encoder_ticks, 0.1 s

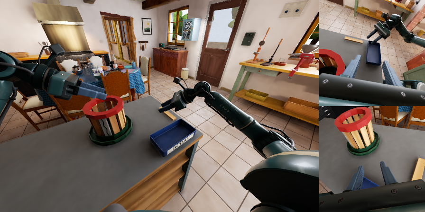R joints 39 52 -24 107 -94 66 -21, 527 -203 180, 47 66 -59, 81 -59 -1, 42. L joints 66 27 -32 95 -82 84 -19, 494 42 321, 8 -85 -52, -98 -16 12, 56. Torso joints 404. Base. Camera 112 -31 491, 78 -29 -56, -35 -94 0
2493,2638,1769,3264,974,2803,1806,42,2802,2360,1687,3128,1115,3006,1834,56,404,0,0,2048

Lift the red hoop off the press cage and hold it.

2526,2617,1743,3260,955,2826,1821,42,2815,2360,1673,3113,1106,3020,1833,56,404,0,0,2048
